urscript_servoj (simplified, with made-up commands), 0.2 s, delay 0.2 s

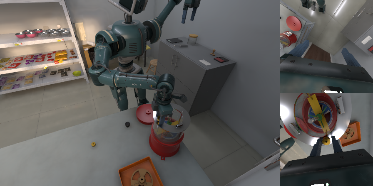R joints 87 42 -80 69 85 -97 150, 569 -306 276, 0 0 -100, 84 -54 0, 34. L joints -9 134 48 99 -39 108 -139, 317 269 578, 0 0 -100, 0 100 0, 110. Torso joints 482. Base. Camera 763 -653 775, -52 54 -66, 72 70 1
right: servoj([1.5226, 0.7349, -1.3942, 1.2108, 1.4850, -1.6884, 2.6142])
right: rq_move(177)
left: servoj([-0.1506, 2.3345, 0.8326, 1.7299, -0.6720, 1.8895, -2.4309])
left: rq_move(0)
set_torso([0.482])
set_base([0.000, 0.000, 0.0000])

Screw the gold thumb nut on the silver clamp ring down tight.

right: servoj([1.5289, 0.7393, -1.4094, 1.2190, 1.4898, -1.6770, 1.7982])
left: servoj([-0.1504, 2.3318, 0.8314, 1.7350, -0.6734, 1.8868, -2.4292])
set_torso([0.483])
set_base([0.000, 0.000, 0.0001])
